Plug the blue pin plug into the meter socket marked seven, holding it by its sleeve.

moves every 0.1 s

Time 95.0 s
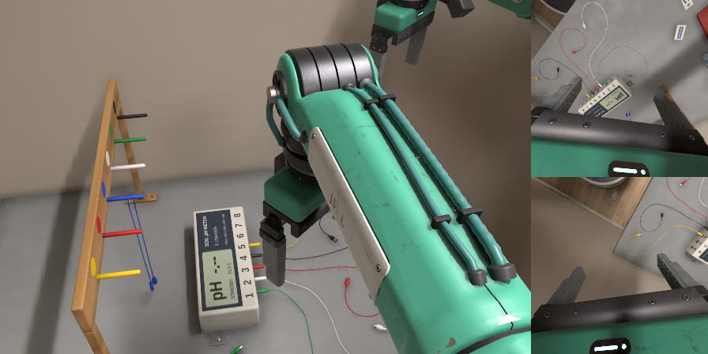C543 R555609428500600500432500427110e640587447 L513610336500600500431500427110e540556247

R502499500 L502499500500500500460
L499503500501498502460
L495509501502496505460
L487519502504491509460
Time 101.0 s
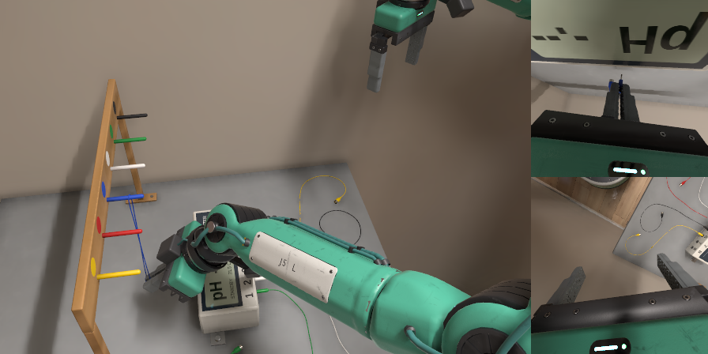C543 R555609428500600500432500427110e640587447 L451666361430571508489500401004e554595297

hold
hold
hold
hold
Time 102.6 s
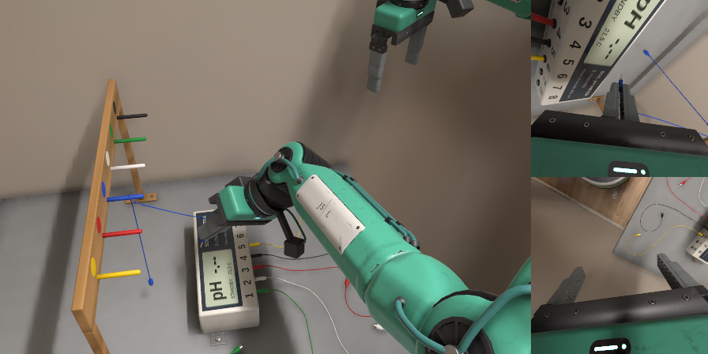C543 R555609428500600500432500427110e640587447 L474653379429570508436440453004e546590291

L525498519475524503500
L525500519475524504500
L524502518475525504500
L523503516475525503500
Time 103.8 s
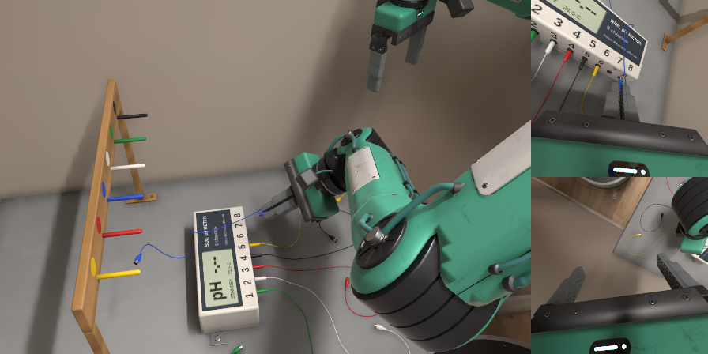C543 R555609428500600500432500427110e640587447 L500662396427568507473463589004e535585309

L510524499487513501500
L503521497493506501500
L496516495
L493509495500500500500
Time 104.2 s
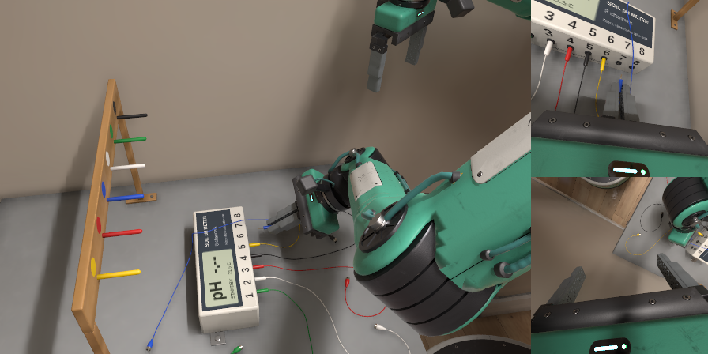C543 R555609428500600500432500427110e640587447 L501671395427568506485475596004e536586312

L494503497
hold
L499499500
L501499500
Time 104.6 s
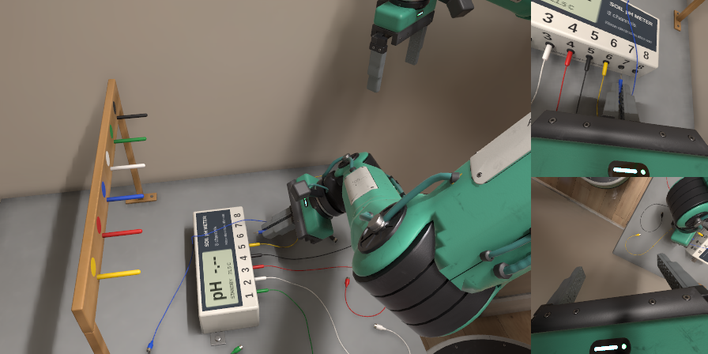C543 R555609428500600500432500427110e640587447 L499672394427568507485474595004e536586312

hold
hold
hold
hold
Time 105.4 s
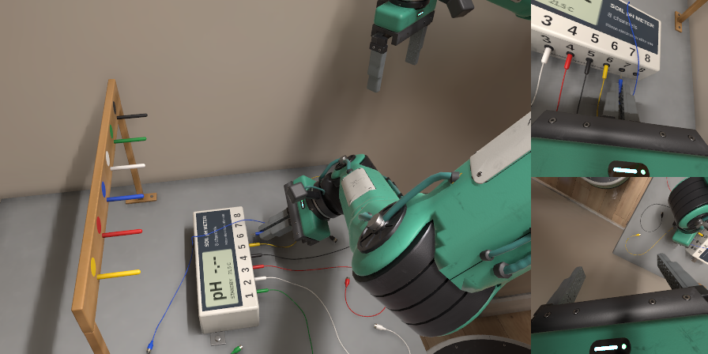C543 R555609428500600500432500427110e640587447 L497673394427568507485474595004e536586312

L497499499
L498499499
L499500500
L499500500
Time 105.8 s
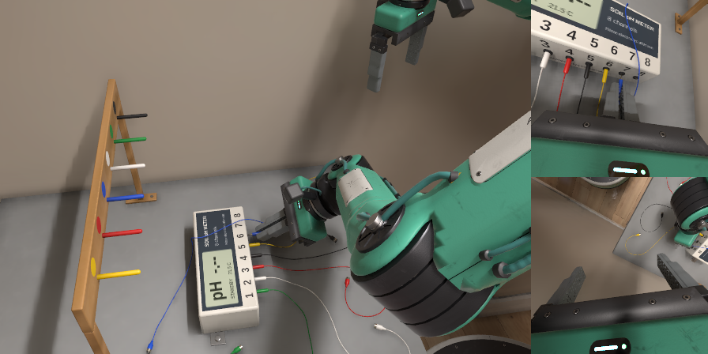C543 R555609428500600500432500427110e640587447 L496673393427568507485474595004e536586312

L498501500
hold
L497500499
L496500499
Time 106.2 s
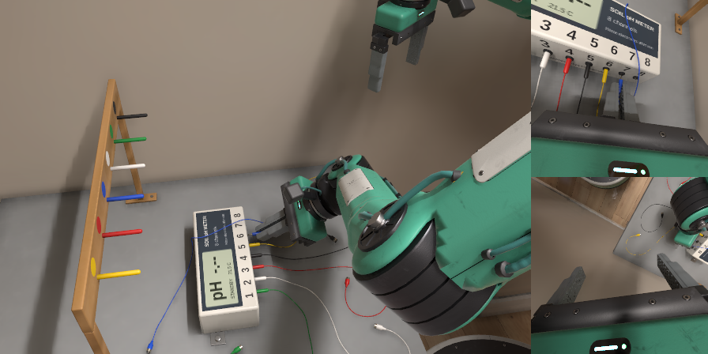C543 R555609428500600500432500427110e640587447 L496673393427568507485474595004e536586312

hold
hold
hold
L497500499
L495500499
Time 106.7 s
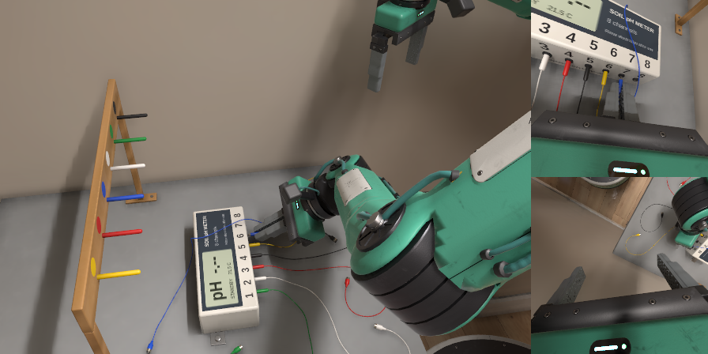C543 R555609428500600500432500427110e640587447 L495673393427568507485474595004e535585312

L493501499500500501500
L492501499500500502500
L492502499500500503500
L491502499
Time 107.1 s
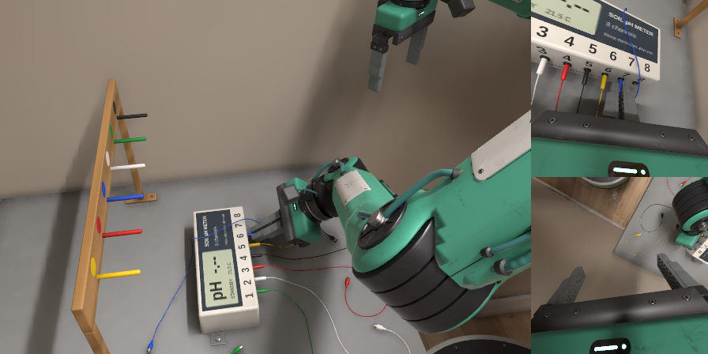C543 R555609428500600500432500427110e640587447 L494673393425566507485474595004e535586312

L494501499499500502500
hold
L496500499
L498499499
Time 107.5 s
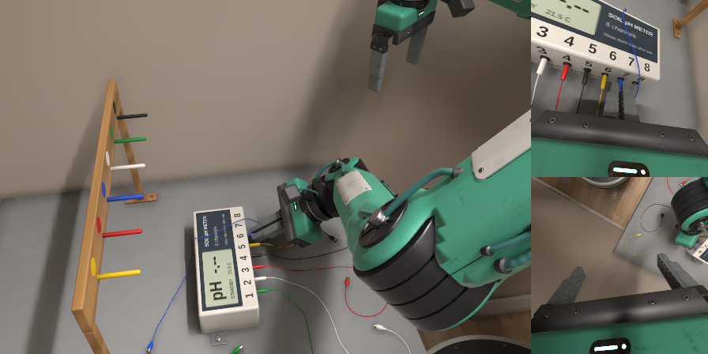C543 R555609428500600500432500427110e640587447 L494673393425566506485474596004e536586313

L500498499
L501498500
hold
hold
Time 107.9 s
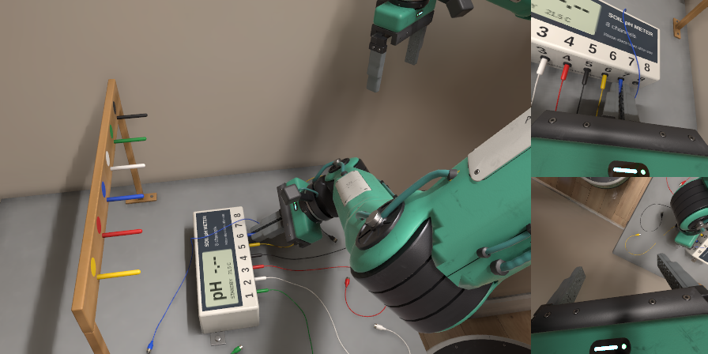C543 R555609428500600500432500427110e640587447 L494673393425566506485474596004e536586313

hold
hold
L501498500500499501512
hold
hold
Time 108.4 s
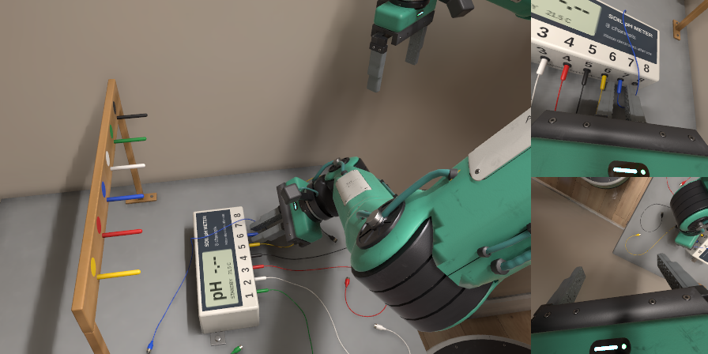C543 R555609428500600500432500427110e640587447 L493673393424565505485474595016e536586313

hold
L502499499
L504497499
L506495499
L509490499
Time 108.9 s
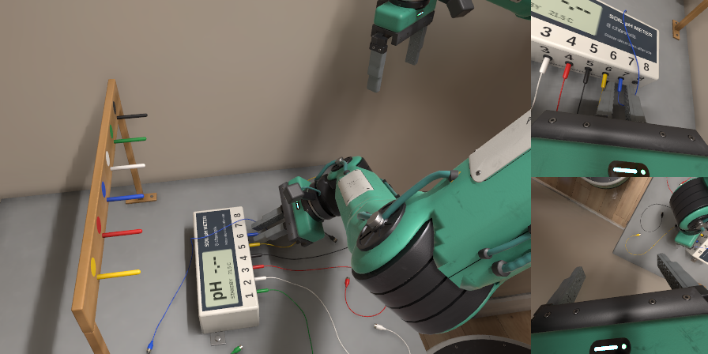C543 R555609428500600500432500427110e640587447 L495672393424565505485474595016e536586312

L512485499
L516475499e493494491
L518468499500500500528
L517464499
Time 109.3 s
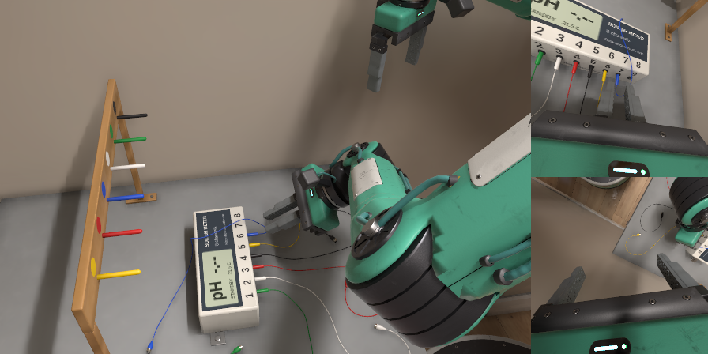C543 R555609428500600500432500427110e640587447 L501663392424565506485474595025e534584308

L514466499500500500500
L509473499
L505482500
L503491500
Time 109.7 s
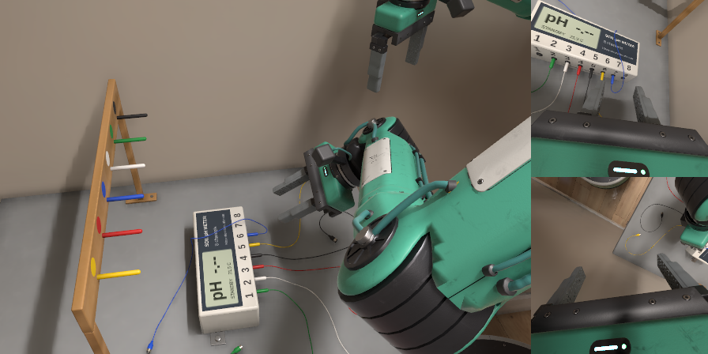C543 R555609428500600500432500427110e640587447 L505651392425566506485474595044e531582304

hold
hold
hold
hold
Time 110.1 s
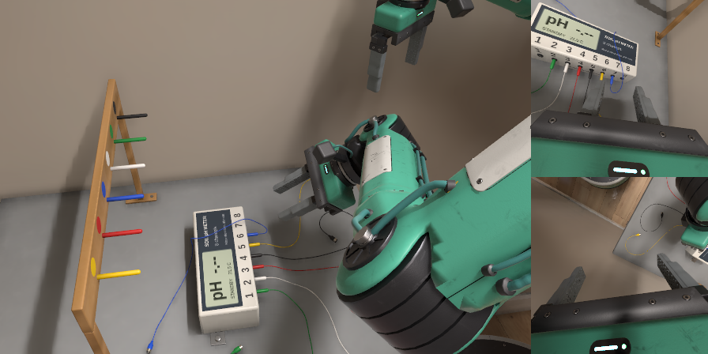C543 R555609428500600500432500427110e640587447 L505651392425565506485474595044e531582304

hold
hold
hold
hold
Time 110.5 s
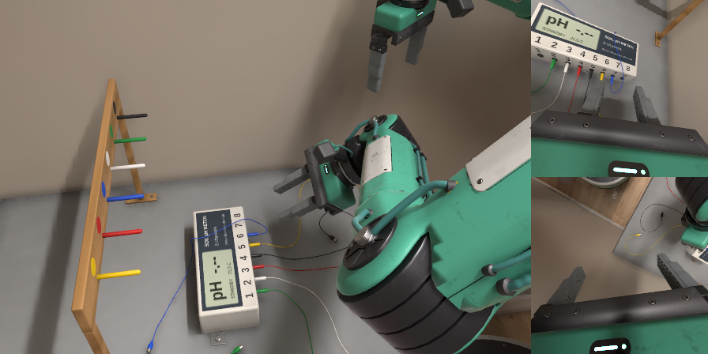C543 R555609428500600500432500427110e640587447 L505651392425565506485474595044e531582304

done
